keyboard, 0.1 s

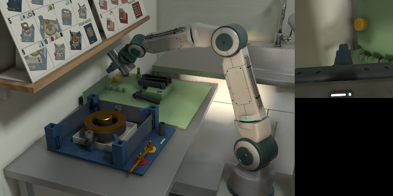R -165 539 1395, -58 63 52, 60 76 -26, 0. Base. Camera 623, 0 43 90, 100 1 0

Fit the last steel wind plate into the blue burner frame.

> f6 w2 k2 q2 j1 z4
